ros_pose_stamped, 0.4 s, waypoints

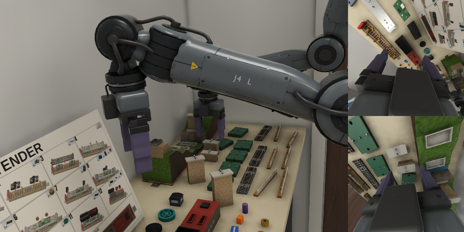R 475 -311 77, 0 0 -100, 98 -22 0, 72. L 489 261 265, 0 0 -100, 57 -82 0, 94. Base. Camera 237 782 516, 30 -90 -31, -95 -29 -9
right_pose: {position: {x: 0.4753, y: -0.3107, z: 0.0768}, orientation: {x: -0.781, y: -0.624, z: -0.001, w: 0.000}}
right_gripper: {position: 0.0719}
left_pose: {position: {x: 0.4889, y: 0.2613, z: 0.2646}, orientation: {x: -0.954, y: -0.300, z: -0.001, w: 0.001}}
left_gripper: {position: 0.0940}
base: {forward: 0.0000, left: 0.0000, turn_left: 0.000}

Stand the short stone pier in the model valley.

right_pose: {position: {x: 0.4760, y: -0.3102, z: 0.0448}, orientation: {x: -0.783, y: -0.622, z: -0.001, w: 0.001}}
left_pose: {position: {x: 0.4888, y: 0.2614, z: 0.2646}, orientation: {x: -0.954, y: -0.300, z: -0.001, w: 0.001}}
